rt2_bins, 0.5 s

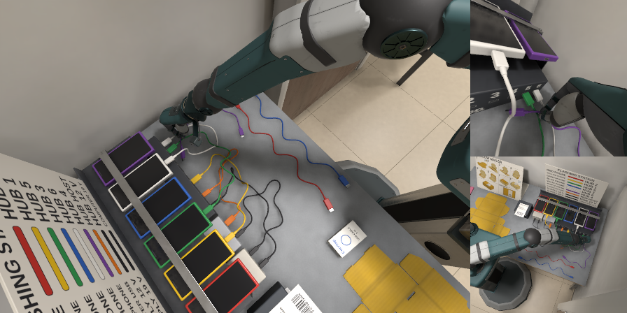R 605 467 50, -5 9 -99, 86 52 0, 0, tips 17 40 124, 19 50 125, 6 43 71. Base. Camera 255 501 719, 27 -16 -95, -64 -77 -5

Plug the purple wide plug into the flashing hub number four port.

0 128 128 128 128 128 128 255 128 128 128 128 128 128 128 128 125 128 128 128
